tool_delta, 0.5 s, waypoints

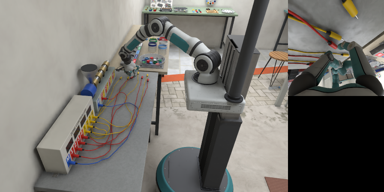R -93 839 1565, 20 92 33, 48 -39 79, 38, tips 0 28 100, 20 -6 147, 16 22 107, -17 21 107, -19 -6 146. Base. Camera 872, 0 56 83, 100 0 0

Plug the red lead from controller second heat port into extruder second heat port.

R476490512482493515501t500500501i500500500m500500501r500501500l500500500 B500500500
